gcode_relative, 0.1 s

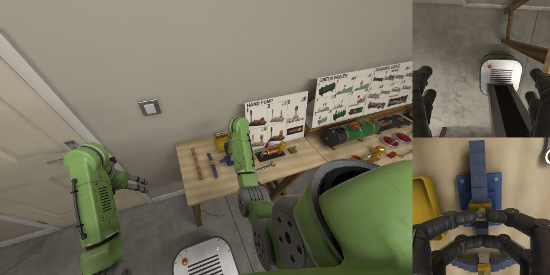R 501 -295 47, 0 0 -100, -100 4 0, 9, tips 18 -12 130, 18 12 130, -18 6 129, -18 -4 130. L 403 221 173, 0 0 -100, 0 -100 0, 126, tips 18 74 147, 18 -74 147, -18 -74 147, -18 74 147. Base. Camera 107 -23 771, 61 -19 -77, -30 -95 0

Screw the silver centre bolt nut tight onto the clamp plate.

T1 G91 G1 X2.9 Y-1.7 Z-0.1 A0.1 B0.2 C-11.3 S0.0
